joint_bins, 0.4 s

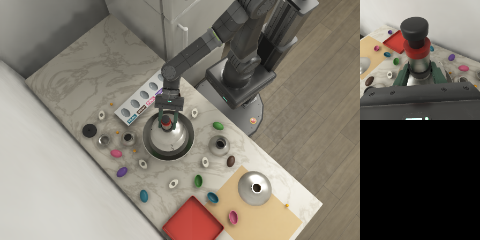R joints 6 16 98 66 46 87, 543 70 250, 58 60 -55, 72 -69 1, 47. Torso joints 412. Camera 672 336 1266, -17 -24 -96, -81 59 0

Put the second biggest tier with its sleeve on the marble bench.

123 107 108 96 143 179 90 128
